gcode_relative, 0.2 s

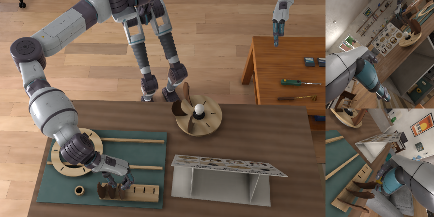R 838 -493 181, 31 -15 -94, 39 92 -2, 15, tips 21 40 153, 34 75 155, 9 76 154. L 501 435 236, 37 -6 -93, -70 63 -32, 83, tips 21 14 152, 22 -125 154, 8 -54 93. Base. Camera 1276 -447 1394, -48 17 -86, 40 91 -4

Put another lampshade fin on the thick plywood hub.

T1 G91 G1 X0.2 Y0.0 Z-16.0 A0.0 B0.0 C0.0 S14.8
T2 G91 G1 X0.0 Y0.0 Z0.0 A0.0 B0.0 C0.0 S83.1
